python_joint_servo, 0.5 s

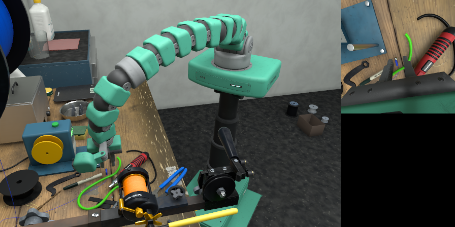R joints -4 28 11 7 -13 25 -58, 690 -187 36, -15 -14 -98, -69 72 1, 27. Torso joints 487. Camera 1239 422 736, -72 -45 -53, -53 85 0
arm.servo_j([-0.065, 0.491, 0.189, 0.119, -0.223, 0.432, -1.004])
arm.gripper.move(0.027)
torso.move(0.487)

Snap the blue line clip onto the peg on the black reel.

arm.servo_j([-0.062, 0.503, 0.183, 0.103, -0.206, 0.442, -1.009])
arm.gripper.move(0.016)
